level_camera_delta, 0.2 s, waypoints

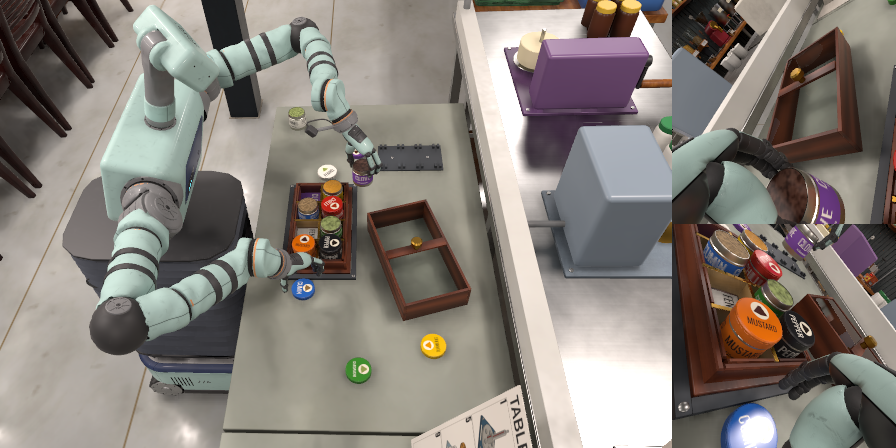R -133 1028 698, 0 100 0, 83 0 55, 72, tips 13 -3 104, 20 82 106, 5 82 105. L 16 948 972, 1 100 0, -82 1 58, 43, tips 13 -10 105, 20 -66 105, 6 -67 105. Base. Camera 1873, -4 77 64, 100 5 0

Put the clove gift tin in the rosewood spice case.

R501500500500500500500t500500500i500501500m500500500 L439494500500510501486t503464488i498519495m499519494 B500500500
